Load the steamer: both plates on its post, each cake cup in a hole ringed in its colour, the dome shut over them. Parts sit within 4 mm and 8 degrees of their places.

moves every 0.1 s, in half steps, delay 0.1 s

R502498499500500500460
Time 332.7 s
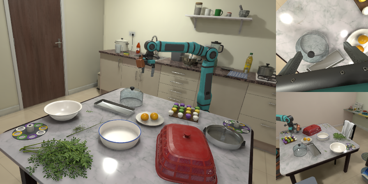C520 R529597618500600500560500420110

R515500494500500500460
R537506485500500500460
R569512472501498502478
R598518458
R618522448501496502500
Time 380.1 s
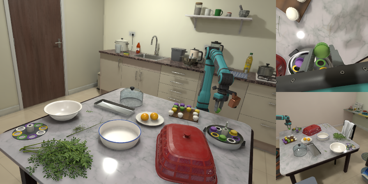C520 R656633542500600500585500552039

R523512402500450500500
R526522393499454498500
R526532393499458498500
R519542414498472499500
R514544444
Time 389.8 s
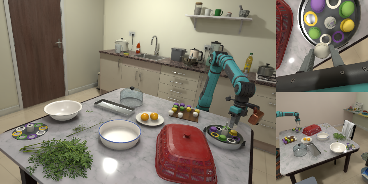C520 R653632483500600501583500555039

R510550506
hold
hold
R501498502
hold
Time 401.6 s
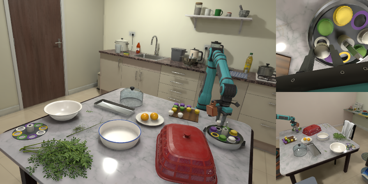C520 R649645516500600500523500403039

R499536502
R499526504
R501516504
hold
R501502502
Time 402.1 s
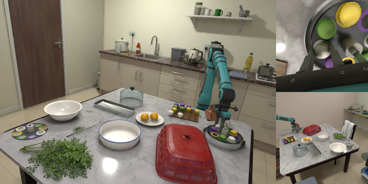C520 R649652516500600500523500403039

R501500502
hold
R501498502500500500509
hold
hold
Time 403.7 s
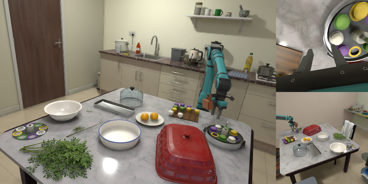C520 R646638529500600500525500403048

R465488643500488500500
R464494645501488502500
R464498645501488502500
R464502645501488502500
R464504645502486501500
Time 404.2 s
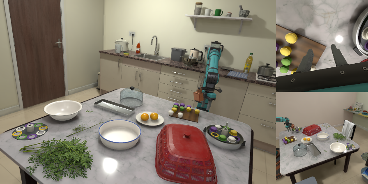C520 R638636560500600499533499406048

R464508645502486501500
R464512645502488501500
R465520643501490502500
R466530638501490502500
R470544629
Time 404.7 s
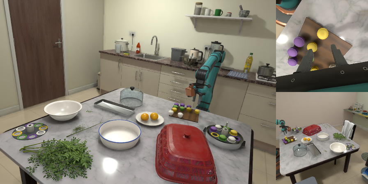C520 R630639589500600499541499409048

R473556611502494501500
R480562578
R488558545
R493540521
hold
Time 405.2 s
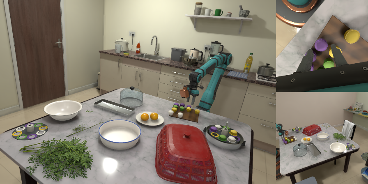C520 R625650607500600500544500410048

R499506502
R501500502500500500500
R500500500
hold
R500504500
R502514499
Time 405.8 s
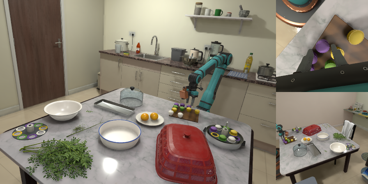C520 R625652607500600500544500410048

R502524499
R502532499
R500530500
R500522500
R500514500
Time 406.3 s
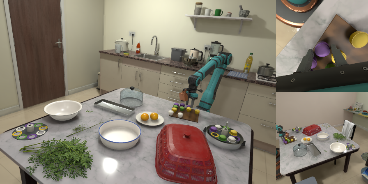C520 R625657607500600500544500410048

hold
R502504499
hold
R500500500500500500489
hold
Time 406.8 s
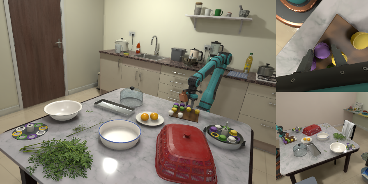C520 R625658607500600500544500410046

hold
hold
R502486501
R502466501
R503438497
R505410488
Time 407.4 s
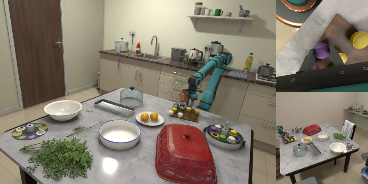C520 R625658607500600500544500410039

R511392466500498500500
R522388438500496500500
R533398410500494500500
R540412389500490500500
R544426376499488498500
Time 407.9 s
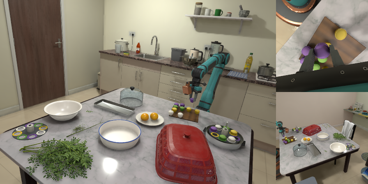C520 R627639601500600500545500411039

R546436369499484498500
R547444364499482498500
R549452362499480498500
R551456361499480498500
R551460361499478498500
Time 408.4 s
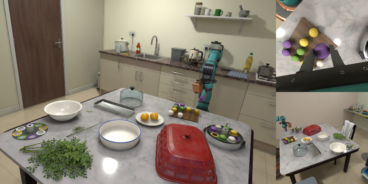C520 R636625576500600500553501415039

R550462359498478499500
R552466359498478499500
R552468359498478499500
R552468359500476500500
R550470359500476500500
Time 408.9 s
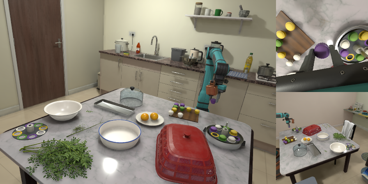C520 R647617545500600500566500425039

R550470359500478500500
R550476359498480499500
R550486359498482499500
R549506362499482498500
R548532366499484498500
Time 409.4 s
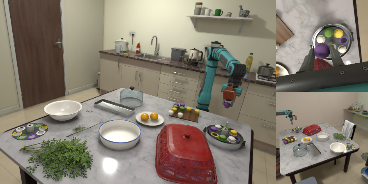C520 R657611517500600500577500436039

R544562382499488498500
R535592403
R526612430498496501500
R515626456
R509616479
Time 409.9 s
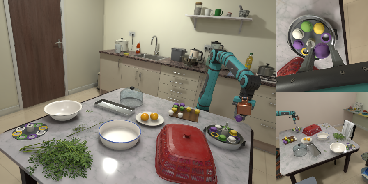C520 R665624493500600501582500443039

R504592493
R502558499
hold
hold
R501500502
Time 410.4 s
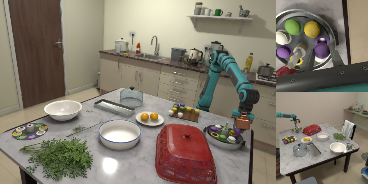C520 R666642490500600500582500443039

hold
hold
R501512502
R502528501
R502540501
R502544501
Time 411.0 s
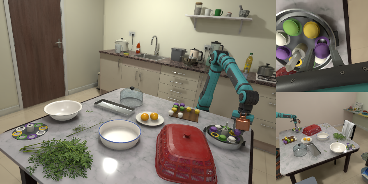C520 R666644490500600500582500443039

R501536504
R501528504
R501516502
R501508502
hold
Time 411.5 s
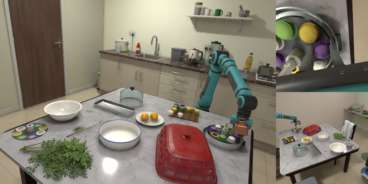C520 R667652490500600500582500443039

hold
hold
R499498502500500500509
hold
R501496502
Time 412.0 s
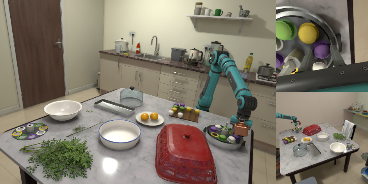C520 R667653490500600500582500443048

R501480502
R501460504
R501426504
R499400504
R498378509
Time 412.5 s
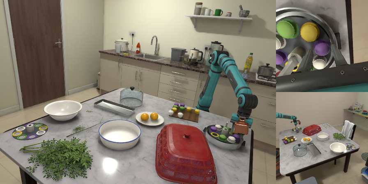C520 R667648490500600500582500443048

R495368520
R490366538
R483374559
R476394584500498500500
R469420604
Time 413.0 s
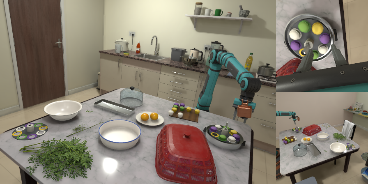C520 R665623495500600500582500443048

R464450622500498500500
R462478631500496500500
R461502635
R461518634500496500500
R462532633500496500500
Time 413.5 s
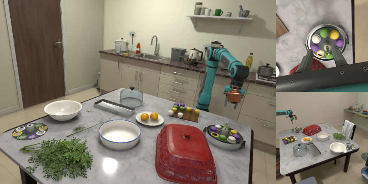C520 R658613518500600500583500445048

R462542631
R464548631500496500500
R463552629501496502500
R463554627501496502500
R462556625501496502500
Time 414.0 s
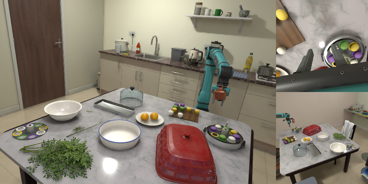C520 R650622544501600499585499447048

R464558624500496500500
R466560624502496499500
R466564622
R466570617501496502500
R468576609
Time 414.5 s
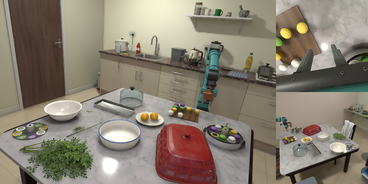C520 R642634569501600500586499449048

R474578594501498502500
R481572567
R489560541
R495538518
hold
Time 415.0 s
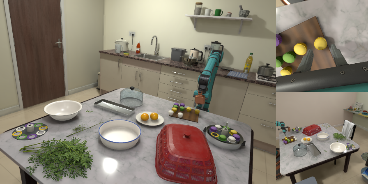C520 R637649586501600500587499450048

R501506502
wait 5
R502498499
hold
hold
R502510499
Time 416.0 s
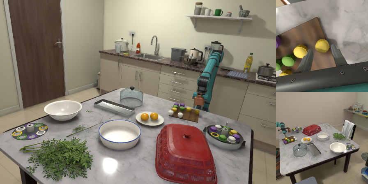C520 R637652587500600500587500450048

R502520499
R502530499
R502530499
R502526501
R502518501
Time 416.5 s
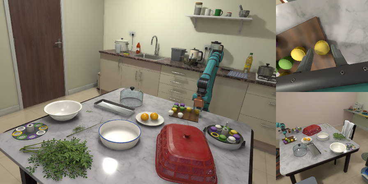C520 R637656586500600500587500450048

R502510499
hold
hold
R501500502
R501500502500500500490
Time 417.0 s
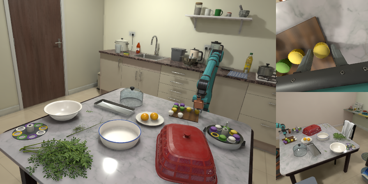C520 R637658586500600500587500450048

hold
hold
hold
R502486499
R501466498
R501442481500498500500
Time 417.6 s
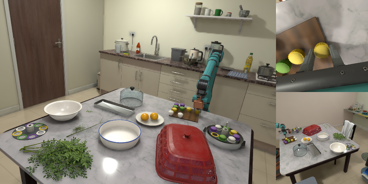C520 R637658586500600500587500450039

R500424454500496500500
R499420421500490500500
R499428392500484500500
R498442374500476500500
R499454363500470500500
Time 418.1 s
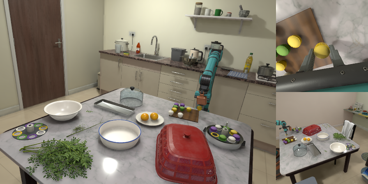C520 R637645576500600500589500454039

R498464359500466500500
R499470355500464500500
R499476355498462501500
R499478355498460499500
R499482355498460499500
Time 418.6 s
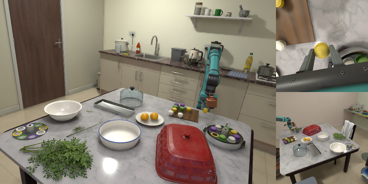C520 R636638547500600501597500476039

R499484355499460498500
R499490355500462500500
R499496355500464500500
R498506359498470501500
R498518368498476501500
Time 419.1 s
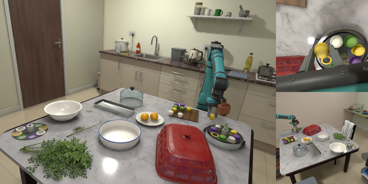C520 R636635521500600501600500501039

R499530392498482501500
R498538426
R499534461
R500520485
hold
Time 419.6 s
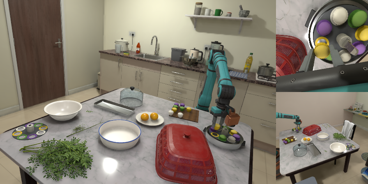C520 R636641497500600501599500515039

R500500500
hold
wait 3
R499496504
hold
hold
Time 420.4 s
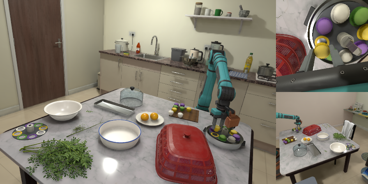C520 R636642496500600500599500515039

R501496504
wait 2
R501512502
R501528502
R501542502
R501546504
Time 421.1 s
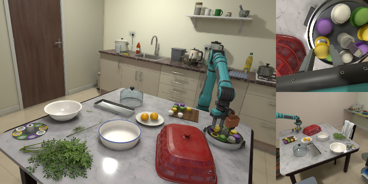C520 R636644496500600500599500515039

R501538504
R501528502
R501516502
R501510502
hold
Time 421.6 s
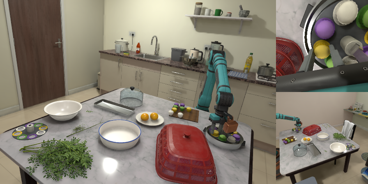C520 R636652496500600500599500515039

hold
R501498502
R501498502500500500509
hold
hold
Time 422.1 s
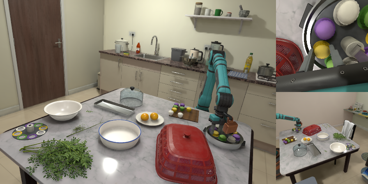C520 R636653496500600500599500515044

hold
R501494502
R501476502
R501454502
R501420502
R501392502
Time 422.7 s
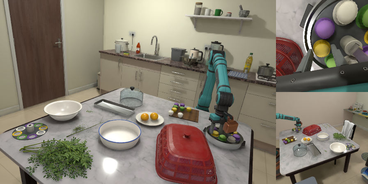C520 R636650496500600500599500515048

R501370502500506500500
R501362504500512500500
R501368504500522500500
R501382504500530500500
R501408504500528500500
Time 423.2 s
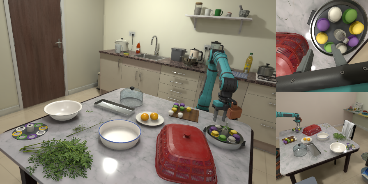C520 R636626496500600500599500510048

R501434504500522500500
R501462502
R501482502500506500500
hold
hold
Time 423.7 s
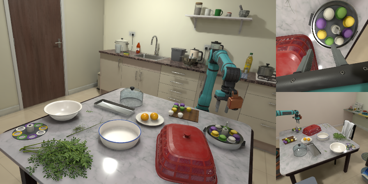C520 R636614496500600500600500496048

hold
hold
B500497500
B500493501
R499496504 B501489502
B501486502
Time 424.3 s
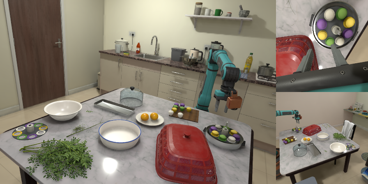C520 R635614498500600500600500496048

B501483502
B501479503
B501476504
B501472504
B502469504
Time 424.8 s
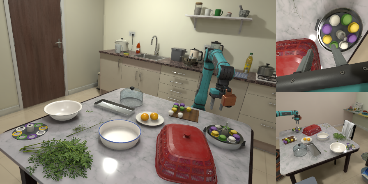C520 R630614505500600500600500497048

B502465504
B502462505
B502459506
B502456506
B502453506
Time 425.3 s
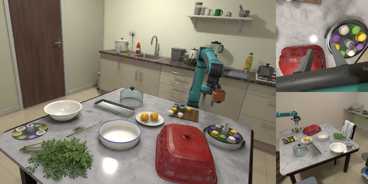C520 R621614519500600500600500499048

B503451507
B503448507
B503445507
B503442508
B503440509
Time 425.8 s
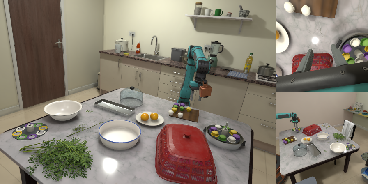C520 R607614538500600500600500501048

B503437509
B504435508
B504433509
B504432509
B504430510
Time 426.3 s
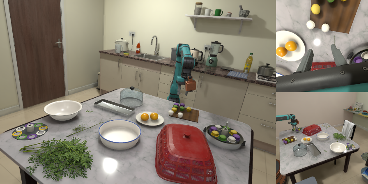C520 R589614561500600500600500504048

B504428510
B504426510
B504425510
B505424510
B505423511
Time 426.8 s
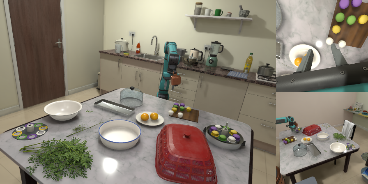C520 R570614584500600500600500508048

B504422511
B504421511
B504420511
B505420511
B505420511
